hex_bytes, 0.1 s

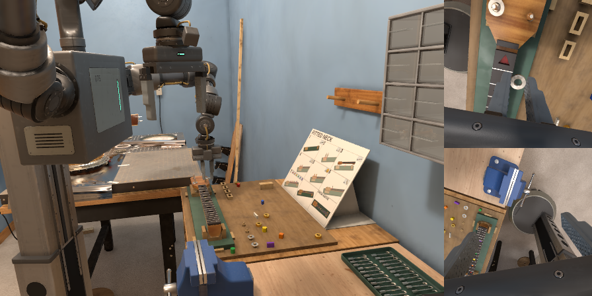R -92 74 646, 0 100 0, -73 0 -68, 110. L -74 405 1218, 0 100 0, 99 0 17, 20. Base. Camera 1417, -1 23 97, 100 4 0

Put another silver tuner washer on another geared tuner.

80080080080080080000092179B803800800800FFF800800800
